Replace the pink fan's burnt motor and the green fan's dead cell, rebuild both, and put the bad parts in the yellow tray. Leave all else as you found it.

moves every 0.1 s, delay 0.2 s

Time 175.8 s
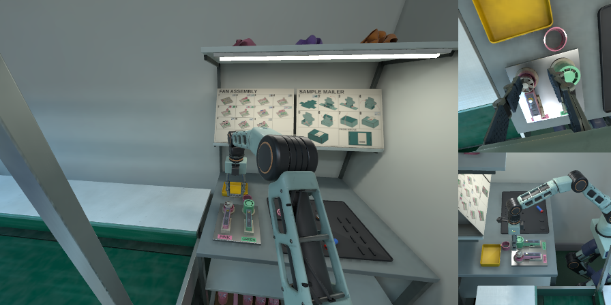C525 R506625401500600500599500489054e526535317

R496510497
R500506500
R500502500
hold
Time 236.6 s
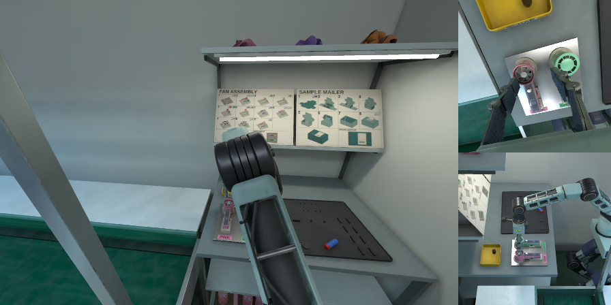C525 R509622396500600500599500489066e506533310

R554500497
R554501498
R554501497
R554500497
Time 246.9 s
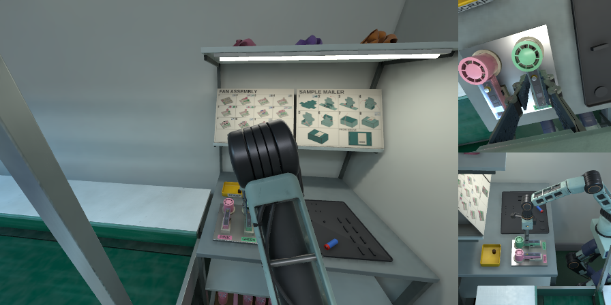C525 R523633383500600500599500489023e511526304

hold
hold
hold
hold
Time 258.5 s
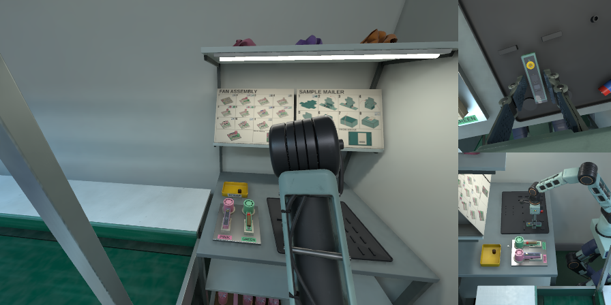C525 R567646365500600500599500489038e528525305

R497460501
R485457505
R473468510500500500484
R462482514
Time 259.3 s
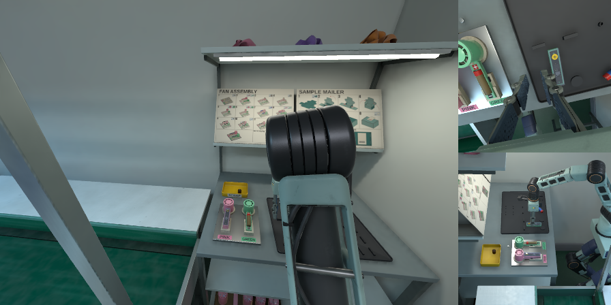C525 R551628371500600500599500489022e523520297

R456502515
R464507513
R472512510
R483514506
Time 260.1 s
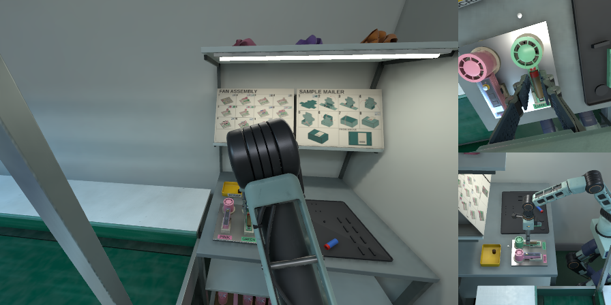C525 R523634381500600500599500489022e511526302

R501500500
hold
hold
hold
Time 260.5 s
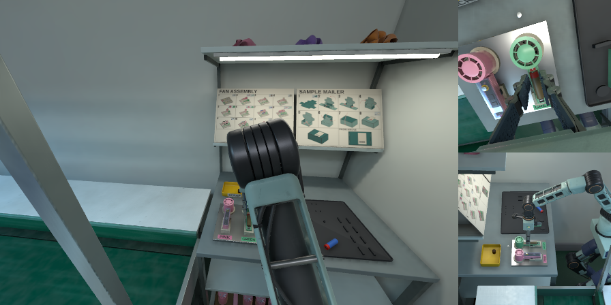C525 R523634381500600500599500489022e511526302

R500505500
R500511500
R500511500
R500507500
hold
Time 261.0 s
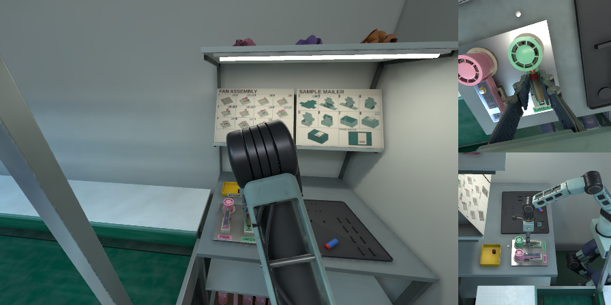C525 R523637381500600500599500489022e511526303

R500503500
R500503500500500500486
hold
hold
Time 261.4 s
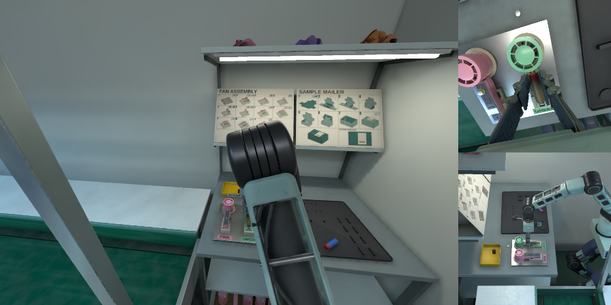C525 R523638381500600500599500489022e511527304

hold
hold
hold
hold
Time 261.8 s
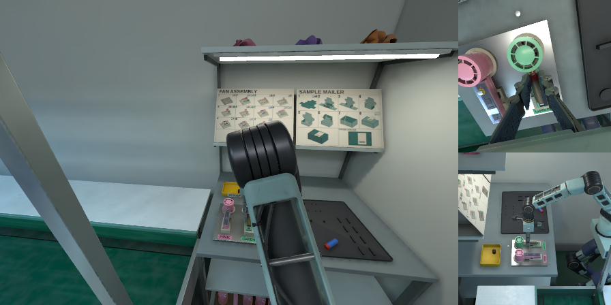C525 R523638381500600500599500489017e511527304

hold
R500501500
R500500500
R500498499
R500497500
R500496500
R500496500
R500496500
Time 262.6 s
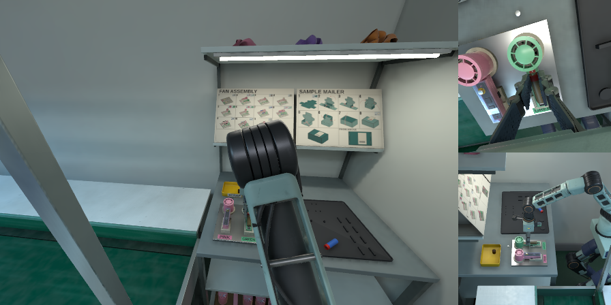C525 R523637381500600500599500489016e511527304

R500497500
R500498500
hold
hold
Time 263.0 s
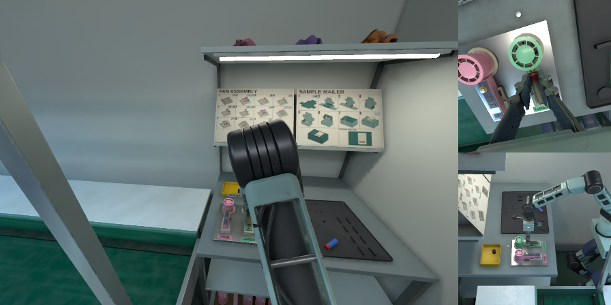C525 R523636381500600500599500489016e511526303

hold
hold
R499479503
R496461509
R492464523504500499500
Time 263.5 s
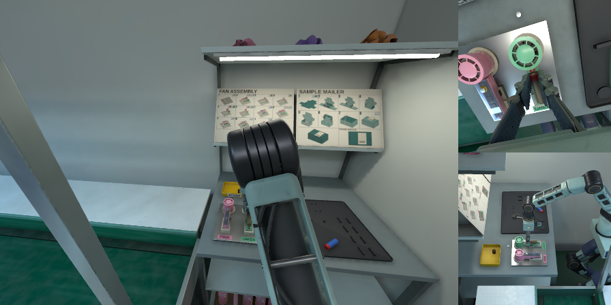C525 R523635381500600500599500489016e511526303

R487481537508500499500
R484493545510500499500
R483498548511500499500
R483500548512500499500e487516517
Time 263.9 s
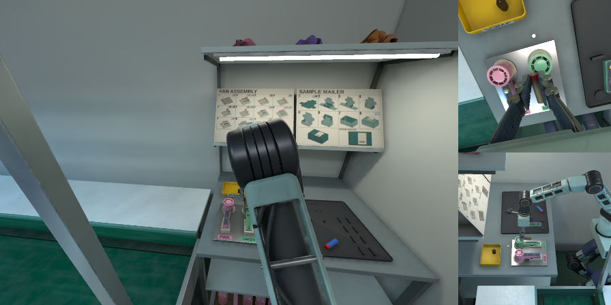C525 R519622393501600508599500489016e511526303

R483500548512500499500
R483500548511500499500
R484501548511500499500
R484503548512500499500
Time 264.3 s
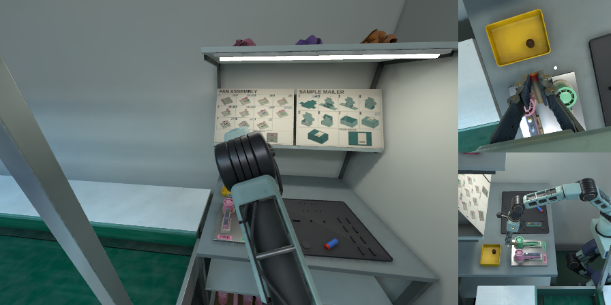C525 R511622414503597523599499489016e506533310

R485506546512500500500
R489513538509500500500
R494519528
R498517518502500500500
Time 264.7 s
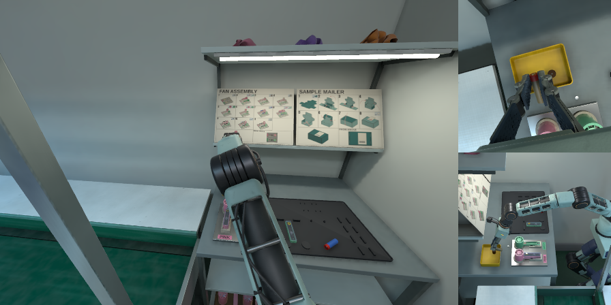C525 R505623434504592538599500489016e503543319

R500512509
R500505503
hold
hold
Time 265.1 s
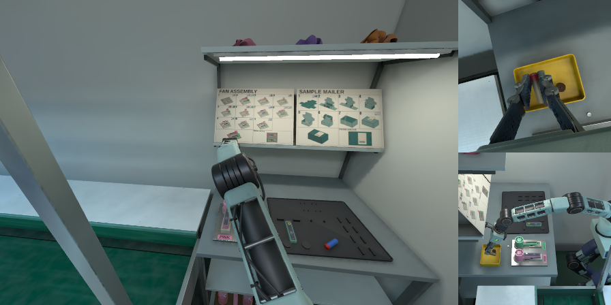C525 R504630440505591540599500489016e503551325

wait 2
R500512500
R500523500
R501523500
R500513499
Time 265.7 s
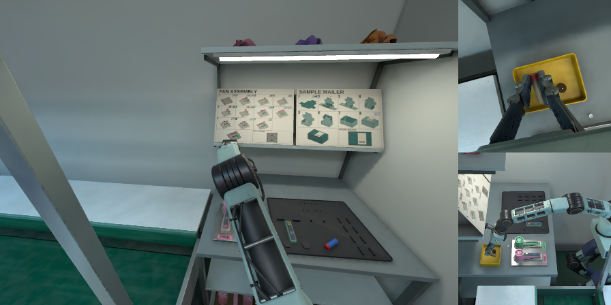C525 R504633441505591540599500489016e502552326

R500509499
R499510500
R500511500
R500511499
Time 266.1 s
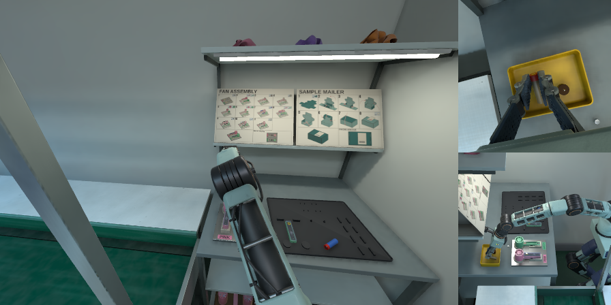C525 R504639441505591541599500489016e502554327

R500510500
R500508500
hold
R500508500499500500510
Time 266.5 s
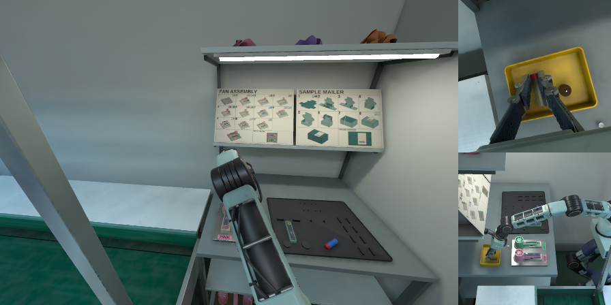C525 R504643441505591541599500489015e501555328

hold
hold
hold
hold
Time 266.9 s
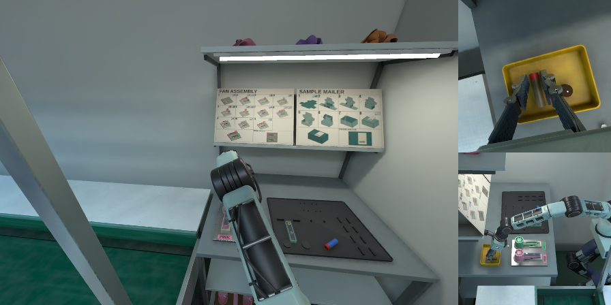C525 R504645440505592540599500489025e502556328

hold
R503477497
R507458493500498500500
R518461483498490497500e510472484
R530480473495481493507
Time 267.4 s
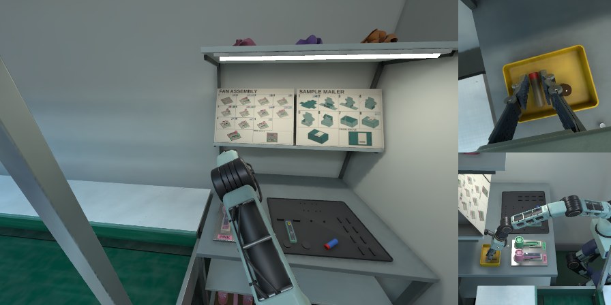C525 R505641440505592540599500489025e502554326

R537492467494477492500
R539497464494476492500
R540500463494476492500
R540500463493476492500
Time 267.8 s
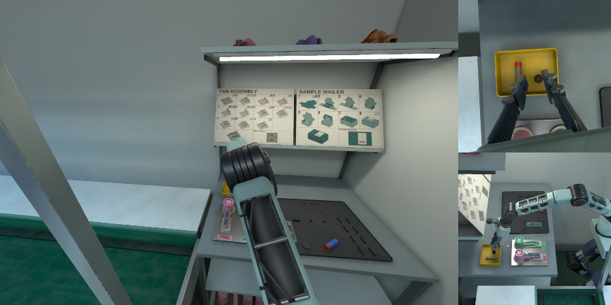C525 R516630429503593536599492513032e509541320

R540500463493477492500
R540500464494477493500
R540500464494476494500
R539500464494476494500
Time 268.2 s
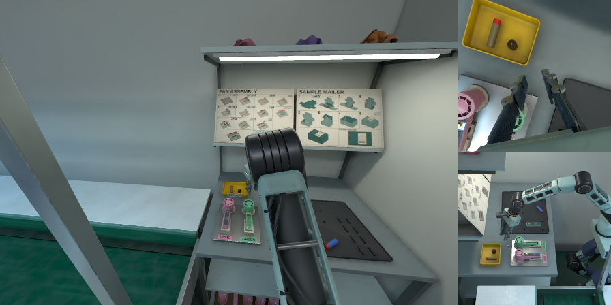C525 R533630413502596529586484548032e520531312

R539500464494476495500
R540500464495476495500
R541500464495475495500
R540500464494475495500
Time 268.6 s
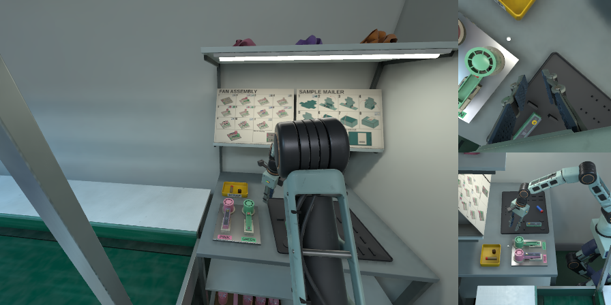C525 R551630397501598521562482577032e530524305

R540500463494475496500
R540500463495475497500e514495489
R541500463495475498500
R539500464495476498500
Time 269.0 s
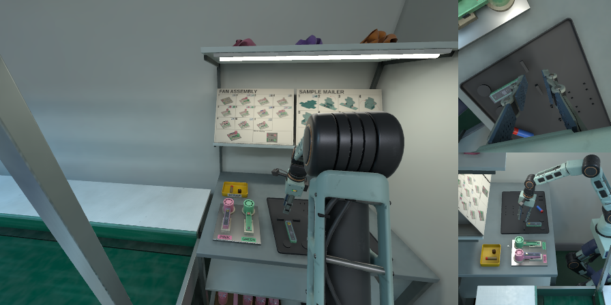C525 R568630381501599514528486595032e539521298

R539501465495476498500
R540500464495475498500
R538502466495475498500
R534506468495477498500
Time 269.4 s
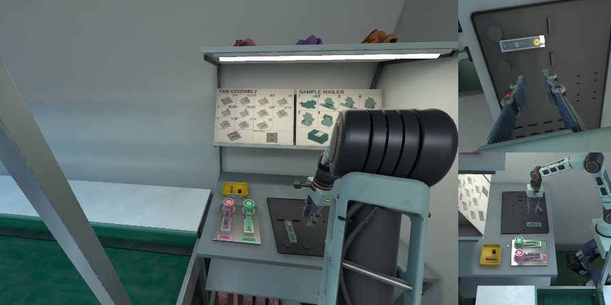C525 R586630365499600507491493599032e546519293

R525514477496483499500
R517521485498490499500
R509521493499496499500
R503515497
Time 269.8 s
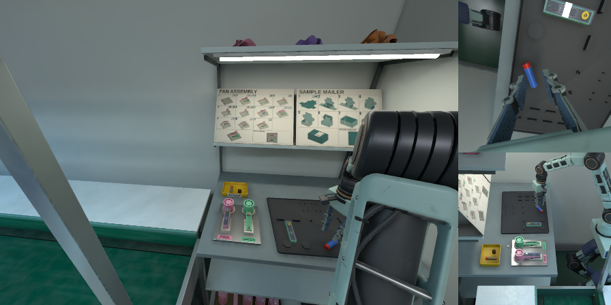C525 R600633352499600501460499591032e552520292

R500508499
hold
hold
hold
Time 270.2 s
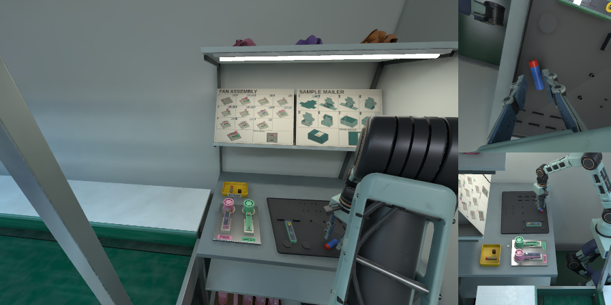C525 R602640349500600500456500590032e554521294

hold
R499505502
R499510504
R499511503
R499508501
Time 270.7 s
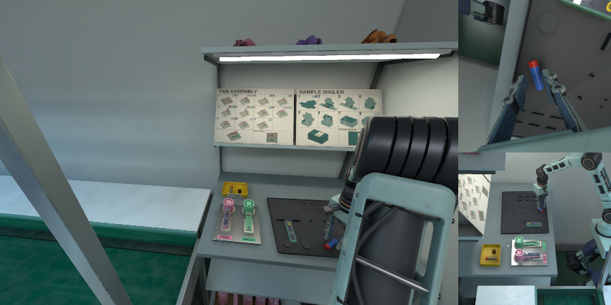C525 R602641350500600500456500590032e554522294

R500504500
hold
R500500500
R500500500500500500475
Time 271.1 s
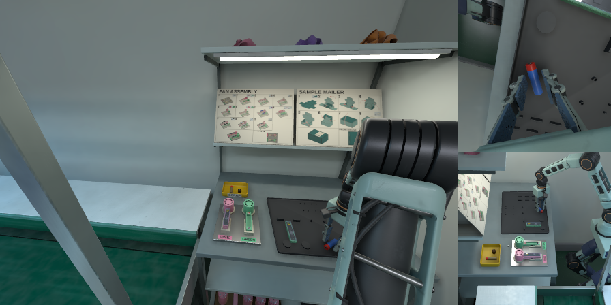C525 R602644350500600500456500590032e555523296

hold
R500500500
hold
hold
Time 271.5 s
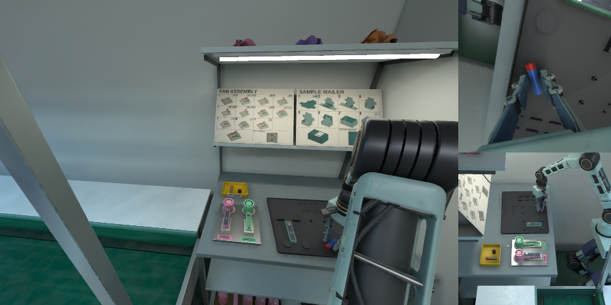C525 R602644350500600500456500590020e555523296

hold
hold
hold
R499478500
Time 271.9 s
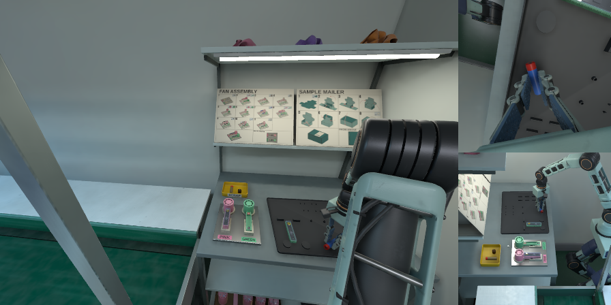C525 R602644350500600500456500590017e555523296

R496458501500502500500
R485456504500511500500
R473469509499521501500
R461483513499530500500
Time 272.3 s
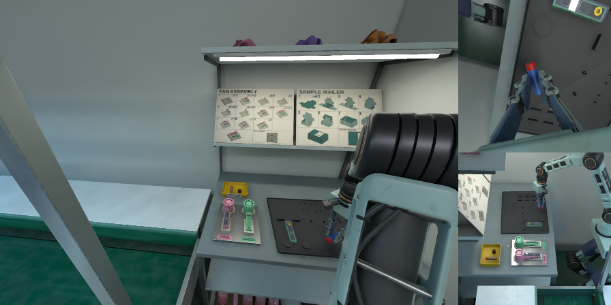C525 R601633351500600501460500592017e553520292

R454494514500536500500
R450500515500538500500
R450500515500539501500
R450500515500539501500
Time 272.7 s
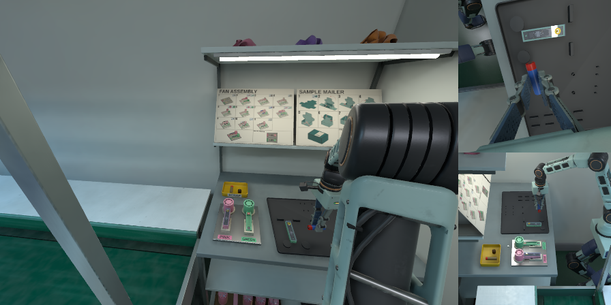C525 R583626356501600500505500600017e544517289

R451500514500538501500
R451501515500538501500
R451500515500538501500
R450500515500539501500e479503506
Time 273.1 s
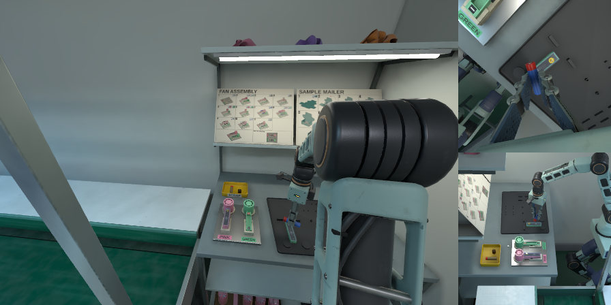C525 R561626363501600500559500581017e536516289

R452500514500538501500
R453500514500536500500
R458501513500534500500
R465503511501530501500
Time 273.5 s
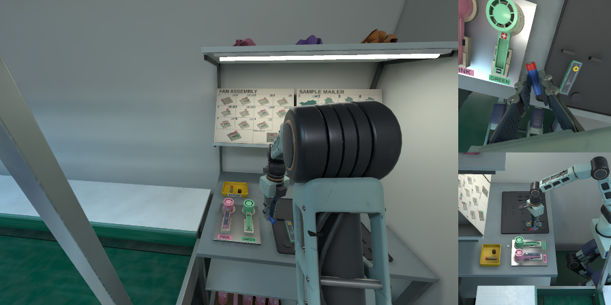C525 R540626369500600499593500536017e528517292

R473506508501525501500
R481511506500517501500
R485516504500510500500
R492517502500504500500
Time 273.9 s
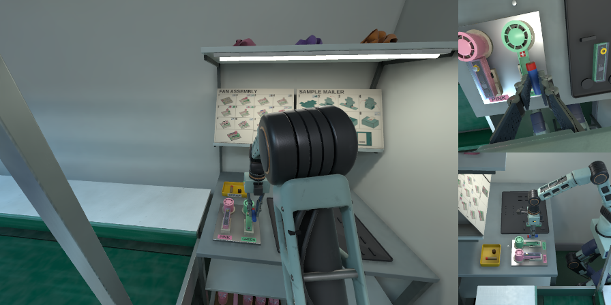C525 R526628374500600500600500495017e521519295

R497513501
R500507500
hold
hold
